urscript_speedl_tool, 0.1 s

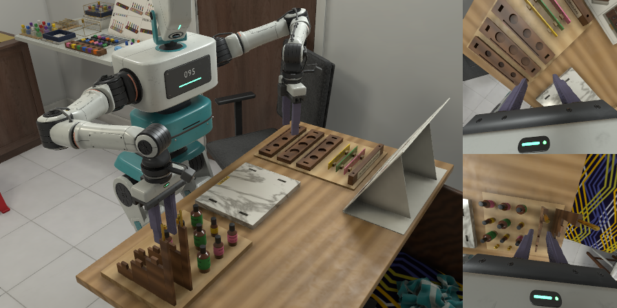R -183 756 917, 0 100 0, -60 0 -80, 34. L 179 763 1481, 0 100 -1, 27 -1 -96, 69. Base. Camera 922, -2 51 86, 100 3 0

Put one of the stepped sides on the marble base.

speedl(in_tool([0.000, 0.000, 0.000, 0.00, 0.00, 0.00]), a=5) # right
rq_move(186) # right
speedl(in_tool([0.104, -0.088, 0.106, 0.02, 0.04, -0.66]), a=5) # left
rq_move(117) # left
set_base([0.000, 0.000, 0.00])
